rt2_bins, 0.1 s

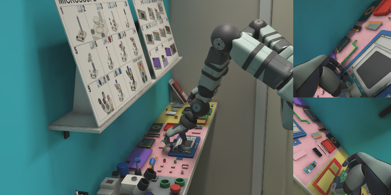R 472 -239 86, 0 1 -100, 100 1 0, 20, tips 14 16 91, 14 62 91, 5 36 62, -9 34 56. L 506 76 17, 0 0 -100, -100 -8 0, 9, tips 14 -24 91, 15 -54 92, 6 -37 61, -8 -34 55. Base. Camera 210 1266 591, 31 -91 -28, -95 -31 -5

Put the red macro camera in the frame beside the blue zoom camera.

0 128 128 128 128 128 128 191 128 128 128 128 128 128 128 128 128 128 128 128 129 130 132 128 128 128 228 128 128 128 128 128 128 128 128 128 128 128 128 128 128 128
